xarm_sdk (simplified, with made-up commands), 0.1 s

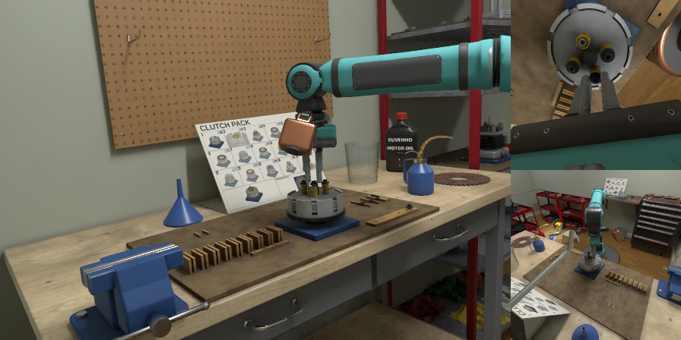R 666 223 144, 0 0 -100, -83 -56 0, 15. Camera 3 968 361, 75 -64 -19, -66 -75 -8
arm.set_servo_cartesian([666.3, 222.9, 143.9, -179.9, 0.1, -56.3])
arm.set_gripper_position(119)

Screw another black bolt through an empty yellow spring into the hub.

arm.set_servo_cartesian([666.3, 223.0, 143.3, -180.0, 0.1, -28.5])
